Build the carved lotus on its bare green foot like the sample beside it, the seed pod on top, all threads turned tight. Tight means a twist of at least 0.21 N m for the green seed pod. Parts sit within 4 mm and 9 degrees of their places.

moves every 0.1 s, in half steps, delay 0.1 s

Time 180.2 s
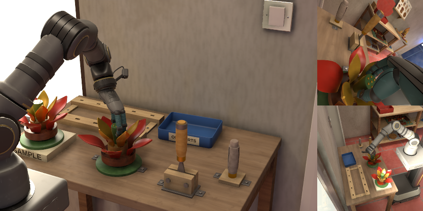C525 R468668564501600501551500414038t512513605i518564606m503564605e446583517

R499498499497336500500
R499498499499336499500
R497500497499336499500
R494500497497338500500
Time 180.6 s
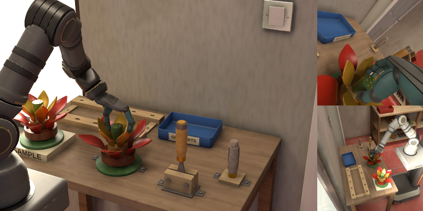C525 R469667564501600501599499483042t512512605i518566606m503566605e441571505

R494502497499338501500
R494502497499338501500e487478436
R497500497499340501500
R497500497499340501500
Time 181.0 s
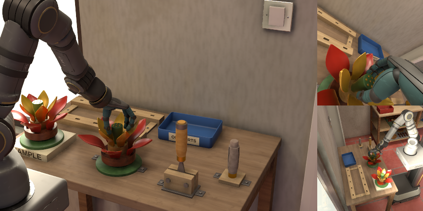C525 R468668565501600500577499564042t512512605i518567606m503566605e436564493

R500498497500340500500
R500498497500340503500
R503500494499340501500
R505500493499338501500
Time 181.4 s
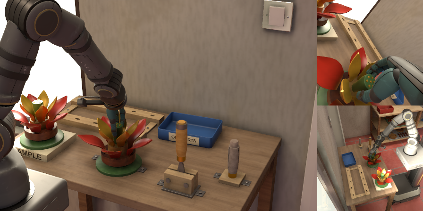C525 R467667565501600501501499600042t512512605i518567606m503566605e439565492

R505502493497338500500
R505502493497338500500
R503502494497338500500
R503502494497342500500
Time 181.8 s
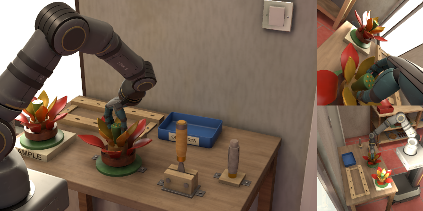C525 R468667564501600501425500566042t512512605i518567606m503566605e451575497

R502502496496360501500
R501500499496386501500
R500498500497424500500
R500498500499458501500
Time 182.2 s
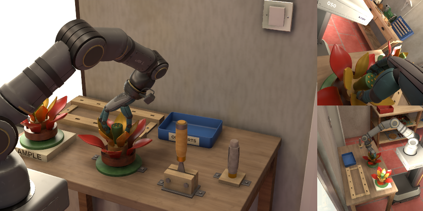C525 R468668564501600501400501494042t512512605i518567606m503566605e457587508

hold
hold
hold
hold
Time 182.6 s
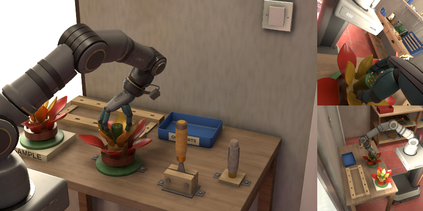C525 R468668564500600500403500476042t512512605i518567606m503566605e457589511

hold
hold
R500500500
hold
R500502500
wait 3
R500498500500502500500t500503500i500497500m500498501
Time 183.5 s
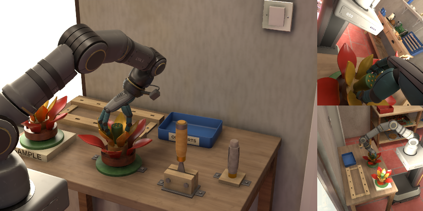C525 R468668564500600500403500476042t512512605i518567606m503566605e457590511

R500498500500504500500t500506500i500495500m500496501
R500498500500512500500i500494500m500495500
R500500500500522500500t500505500i500494500m500494500
R500500500500548500500t500504500i500493500m500494500
R499500499500578500500t500504500i500493500m500495500
